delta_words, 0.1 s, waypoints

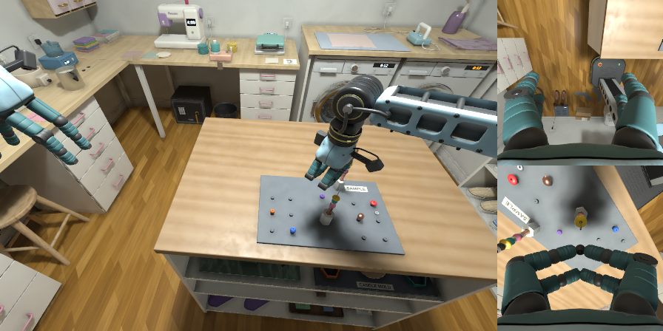R 189 413 349, 0 100 1, -72 1 -69, 7, tips 19 -11 109, 19 12 108, -19 6 108, -19 -7 108. L -350 240 273, 0 100 0, 100 0 -9, 112, tips 19 66 131, 19 -66 131, -19 -66 131, -19 66 131. Base. Camera 563, 0 72 70, 100 0 0

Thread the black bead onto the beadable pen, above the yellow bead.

R right 13 up 17 near 16 tipnear 1 ccw 1 close 7t500501500i500497498m500498499r500502499 L right 0 B500500500
